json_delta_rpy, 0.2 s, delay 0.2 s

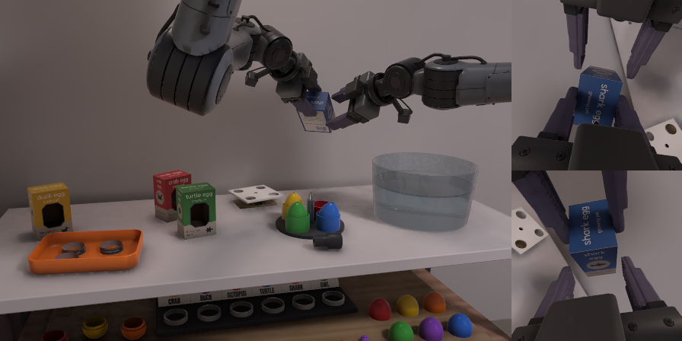R 501 -14 231, 84 35 -41, 52 -36 77, 64. L 511 43 256, 54 -62 -57, -47 33 -82, 51. Base. Camera -522 402 371, 95 -21 -25, -21 -98 0

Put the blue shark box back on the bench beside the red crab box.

{"right": {"position": {"x": -2.0, "y": 2.2, "z": -5.4}, "rotation": {"roll": -5.5, "pitch": -8.2, "yaw": 0.5}}, "left": {"position": {"x": 6.5, "y": 17.3, "z": -4.5}, "rotation": {"roll": -2.2, "pitch": 4.6, "yaw": 5.9}, "grip": 0.51}}
